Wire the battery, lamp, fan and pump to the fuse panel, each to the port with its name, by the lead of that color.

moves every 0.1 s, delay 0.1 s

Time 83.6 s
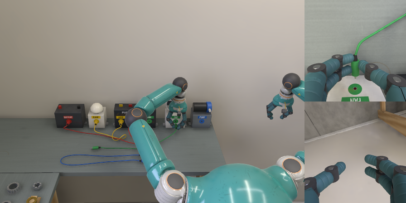C530 R654689551507596529402501521032t500475645i512524647m488524646e700669492 L531710558500600499400500505007t500513645i512490646m488488646e483663504

hold
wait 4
L499499500
hold
hold
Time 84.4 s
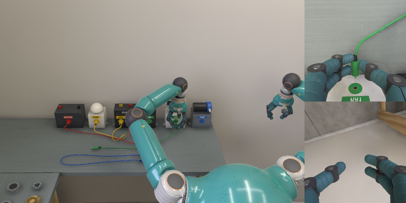C530 R654689551507596529402501521032t500475645i512524647m488524646e700669492 L531709558500600499400500505007t500513645i512490646m488488646e483663504

hold
L501501508
L502501515499499500500
L502502514
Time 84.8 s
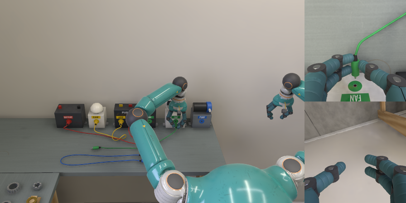C530 R654689551507596529402501521032t500475645i512524647m488524646e700669492 L531710561500600499400500505007t500513645i512490646m488488646e484664505

L501501509
L500500507
L500500508
L499500508
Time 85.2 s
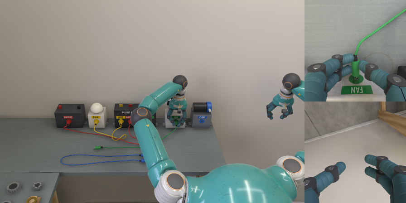C530 R654689551507596529402501521032t500475645i512524647m488524646e700669492 L531710565500600498400500504007t500513645i512490646m488488646e488664507

L500500509
L500500510
L499501511
hold
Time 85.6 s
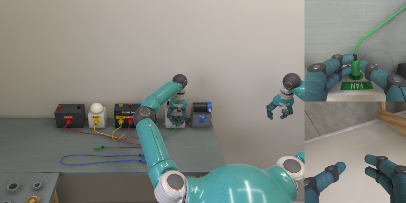C530 R654689550507595529402501521032t500475645i512524647m488524646e700669492 L531709566500600497400500504007t500513645i512490647m488489646e491665508

hold
hold
hold
L500500502
L500500499
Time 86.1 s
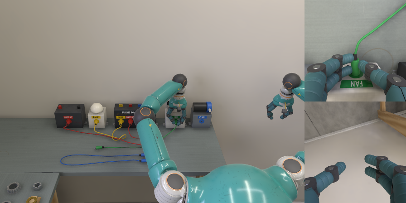C530 R654689550507595529402501521032t500475645i512524647m488524646e700669492 L531710567500600497400500504007t500513645i512490647m488489646e491665509

L500501499
hold
hold
L500500500t500485493i500511495m500511495
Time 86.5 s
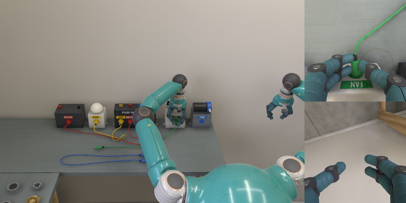C530 R654689551507596529402501521032t500475645i512524647m488524646e700669492 L531710567500600499400500504007t500513645i512490647m488489646e490665508

L500498499t500496497i500501498m500502498
L499494497t500508500i500490500m500491500
L498489495t500512500i500487500m500488500
L493478491502502500500t500513502i500486501m500487501
L487468488505505500500t500507501i500492501m500493501
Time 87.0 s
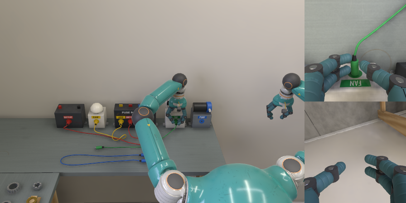C530 R654689551507596529402501521032t500475645i512524647m488524646e700669492 L531707566500600498400500504018t500518645i512483646m488483646e489664507

L481460485509514500500i500497500
L477457484512523501500
L475459485512530504500
L476464487510535507500
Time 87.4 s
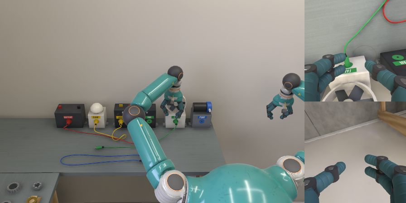C530 R654689551507596529402501521032t500475645i512524647m488524646e700669492 L523691560501599512403498524032t500525646i512476647m488476647e479657499

L477468488509538509500e480490478
L477470488507539511500e483491479
L476472488506539512500
L476475489504538514500
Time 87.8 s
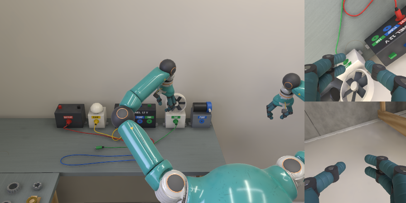C530 R654689551507596529402501521032t500475645i512524647m488524646e700669492 L511675554499596528437477574032t500525646i512476647m488476647e468652488

L474476489501538515500
L474479489499538515500
L473482489498539515500
L472485489497539516500
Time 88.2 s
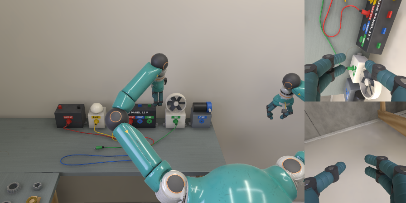C530 R654689551507596529402501521032t500475645i512524647m488524646e700669492 L500665550496594533493467594032t500525646i512476647m488476647e464651483

L471489489496539516500
L471492489495539516500e491498487
L470497488495540516500
L471500488495540516500
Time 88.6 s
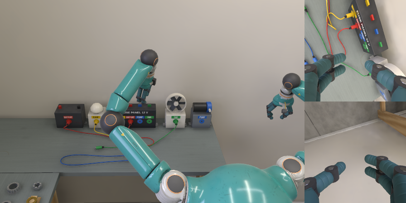C530 R654689551507596529402501521032t500475645i512524647m488524646e700669492 L489661546492594532546475585032t500525646i512476647m488476647e461651479

L470506489494539516500
L471509490493539515500
L472513490493539515500
L472516490493539515500
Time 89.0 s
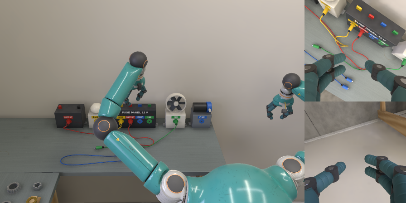C530 R654689551507596529402501521032t500475645i512524647m488524646e700669492 L476662541489595530589497545032t500525646i512476647m488476647e455654473

L472520491493539514500
L473522491492538513500
L474524491490538512500e488510482
L475527492489539511500
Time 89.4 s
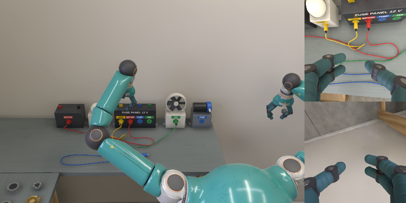C530 R654689551507596529402501521032t500475645i512524647m488524646e700669492 L463671537485595529597519488032t500525646i512476647m488476647e448660466

L476528493488539508500
L476530493487539506500
L476532493487538504500
L475535493486537501500
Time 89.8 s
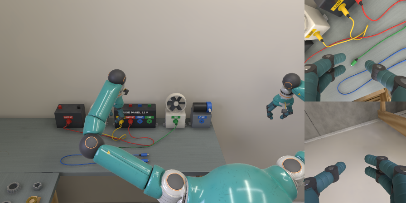C530 R654689551507596529402501521032t500475645i512524647m488524646e700668492 L451685533487597520565523428032t500525646i512476647m488476647e443666459

L476537493486532498500
L477537494488526496500
L480533495491517495500
L485528496493508495500
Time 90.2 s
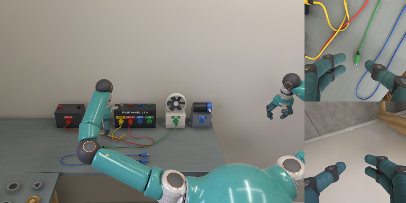C530 R654689551507596529402501521032t500475645i512524647m488524646e700668492 L442699530495600507531508405032t500525646i512476647m488476647e442669458

L491519498496503497500
L496511499
L498505499
hold
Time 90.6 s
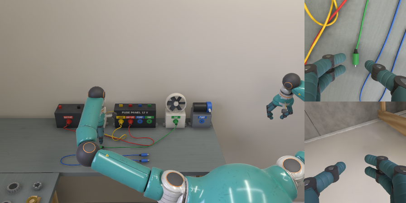C530 R654689551507596529402501521032t500475645i512524647m488524646e700668492 L438708528500600500524500403032t500525646i512476647m488476647e441671458

hold
hold
L499509499500499500500t500498500i500501500m500502500
L499519499500498500500t500492498i500506499m500507499
